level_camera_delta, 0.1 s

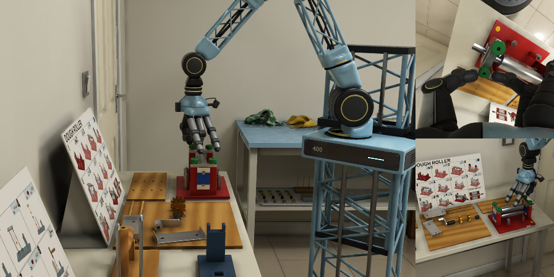R -45 411 1791, 0 100 1, 45 0 -89, 26, tips 0 -26 158, 30 124 157, 0 24 160, -30 123 159. Base. Camera 1404, 0 21 98, 100 -2 0

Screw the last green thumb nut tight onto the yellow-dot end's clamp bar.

R501501500499453499500t500500500i500500500m500500500r500502498 B500500500
